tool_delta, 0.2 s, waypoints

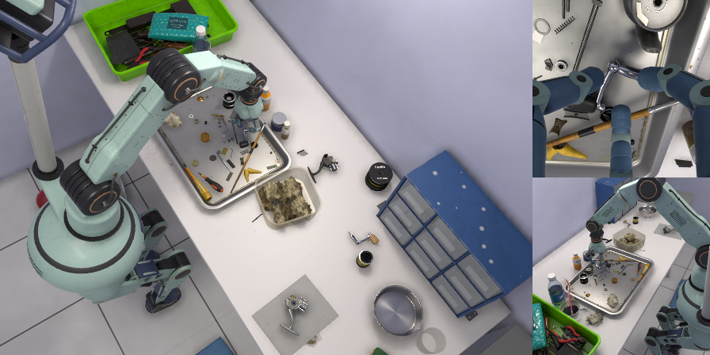R 44 1461 943, 0 100 0, 99 0 13, 32, tips 0 -24 147, 21 12 146, -21 12 147. Camera 1513, 7 89 45, 100 -7 0

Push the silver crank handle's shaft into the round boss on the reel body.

R501498516500500503501t500500500i500501500m500500500
